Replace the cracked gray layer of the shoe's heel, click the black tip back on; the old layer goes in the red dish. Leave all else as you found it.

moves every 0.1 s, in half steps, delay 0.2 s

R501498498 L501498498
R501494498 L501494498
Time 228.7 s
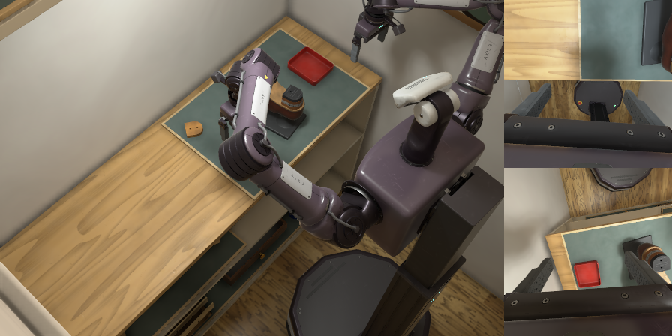C559 R587843563500600500427500431110e655763528 L494851495500600500573500568110e498768420

R502482496e495482502 L502482496e500484504
R500464496e495464502 L500464496e498466504
R500452496e493454501 L500452496e500456504
R502446496e492454498 L502446496e504456505
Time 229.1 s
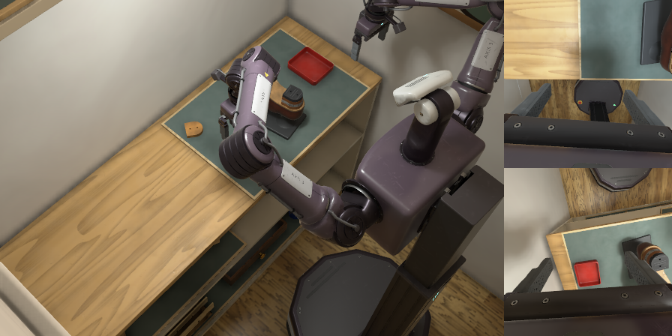C559 R587838563500600500427500431110e655759528 L494845495500600500573500568110e499764420

R501452498e493458501 L501454498e502460505
R499458497e494460503 L501460498e499462506
R499460497e494460503 L499460497e499462506
R501462498e494460503 L499462497e500462504
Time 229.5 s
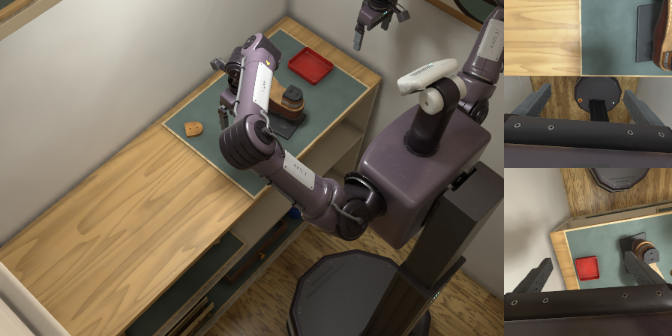C559 R587829563500600500427500431110e655749528 L494836495500600500573500568110e499755420

R502474496e496466507 L502474496e497466505
hold
hold
hold
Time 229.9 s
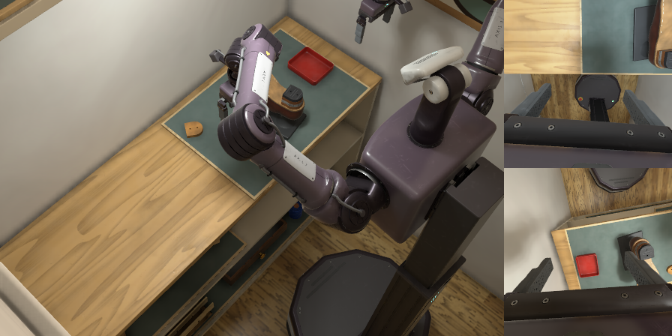C559 R587824562500600500427500431110e655742528 L494831495500600500573500568110e499748420

hold
hold
B500500501
B501501507
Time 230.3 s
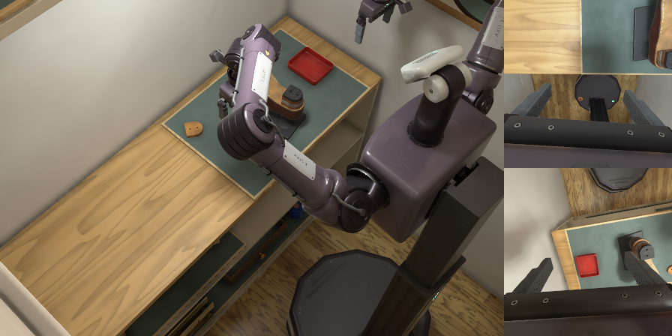C559 R587824563500600500427500431110e655743528 L494831495500600500573500568110e499748420

B501503517
B502505529
L496500495 B503506539
B503508548
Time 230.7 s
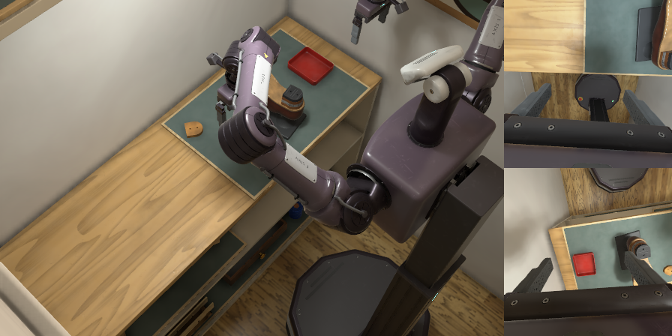C559 R580824562500600500431500428110e649743530 L491831490500600500570500572110e498748414

B503509557
B504510564
B505511569
B505512573
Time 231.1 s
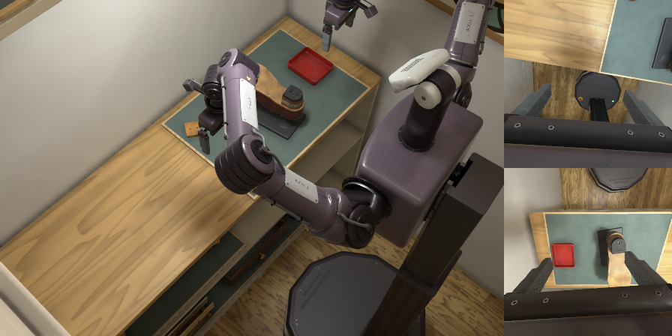C559 R554824553500600500444500417110e628743535 L478831468500600500556500583110e499748395

B505513576
B505513578
B505513577
B504512576
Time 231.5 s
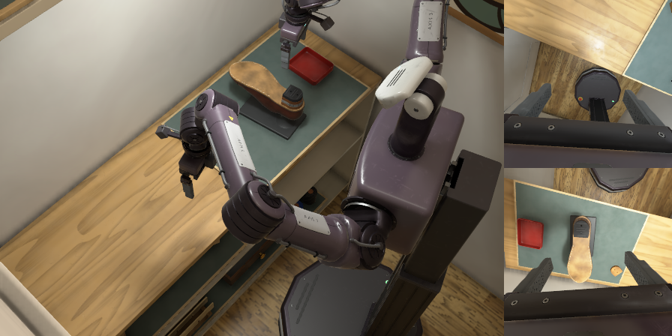C559 R518824533500600500467500406110e598743535 L467831431500600500533500594110e505748369

B504512572
B504511568
B504510561
B504508554
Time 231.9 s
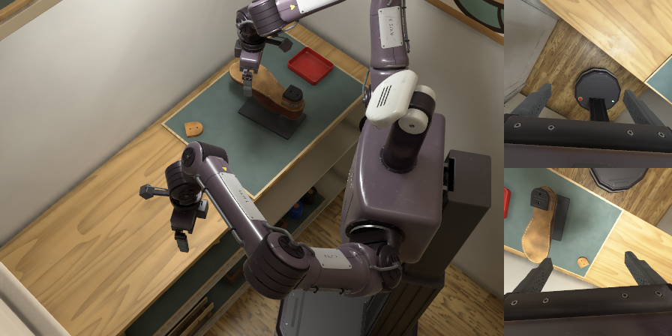C559 R496823512500600500486500401110e571743528 L465831402500600500514500599110e516748346

B503507545
B502506535
B502504525
B501502514
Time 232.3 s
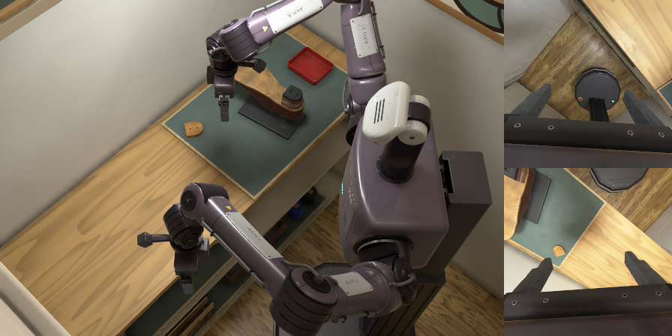C559 R482824494501600500500500400110e554743521 L468831381500600500500500600110e526748333

hold
hold
hold
hold
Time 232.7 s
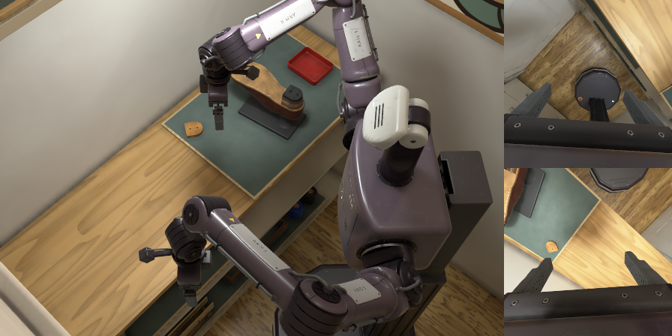C559 R480823492500600500503500400110e551743519 L469831377500600500498500600110e528748330

hold
hold
hold
hold
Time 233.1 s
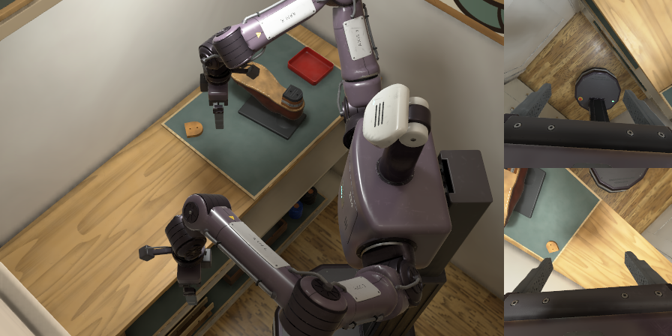C559 R480824491500600500503500400110e551743519 L468831377500600500498500600110e528748331

R518510514500492500500
R532524530500482500500
R548538546500474500500
R558546558500470500500
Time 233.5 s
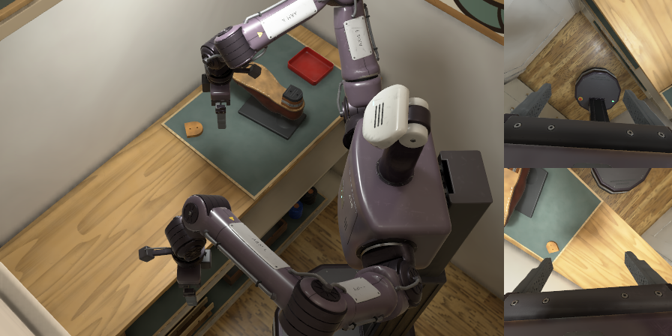C559 R484827496500600500512500401110e554744522 L468831377500600500498500600110e528748331

R562550562500466500500e553526537
R563550560502464501500e558516524
R564550559502466501500e557520521
R562550558500466500460e554526522
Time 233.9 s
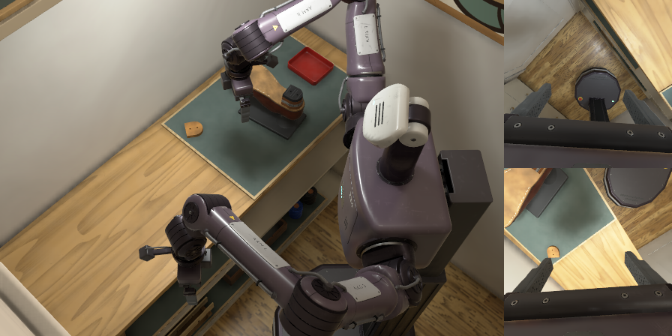C559 R496837508500600500534500406110e567750531 L469831378500600500498500600110e528748331

R563550560500466500500e553522515
R565550561503466499500
R565550561503466499500
R564550559501464498500
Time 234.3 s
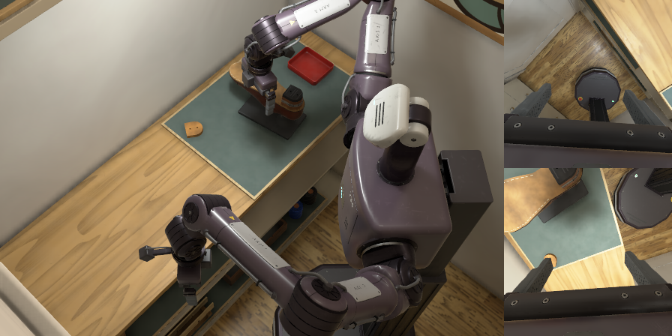C559 R511850523500600500560500420100e580755534 L469831378500600500498500600110e528748331

R563550560500464500500
R563550560502466501500
R561548557502472501500
R556542552501478498500
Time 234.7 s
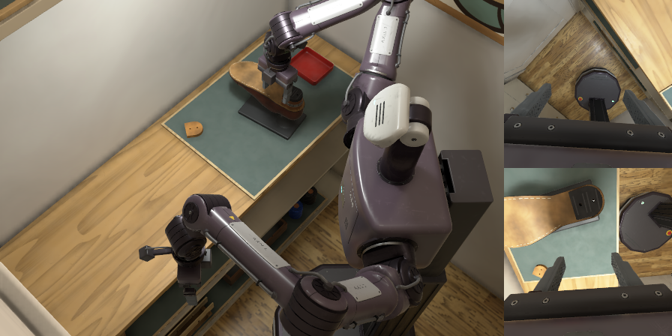C559 R524862537500600500579500438070e589754532 L469831377500600500498500600110e527748331

R542532540501486498500
R529522527
R517510511502500501500
hold
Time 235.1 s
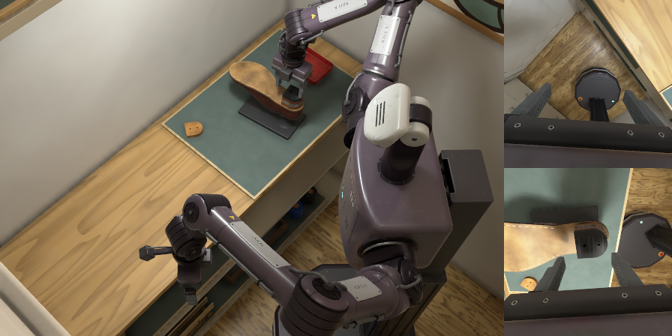C559 R532868544501600499584499445070e591754531 L469831378500600500498500600110e527748331

hold
hold
hold
hold
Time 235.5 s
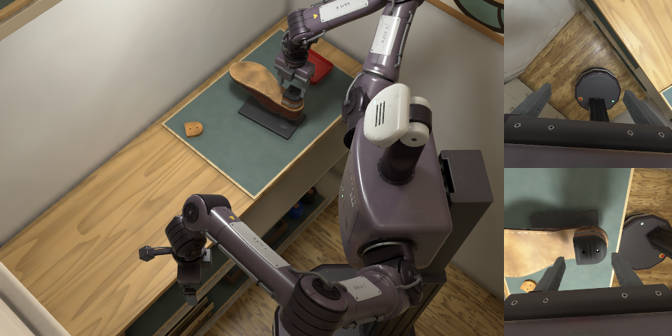C559 R532869545500600500583500445070e592754530 L469831377500600500498500600110e527748331

hold
R504496497
hold
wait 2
R507512499
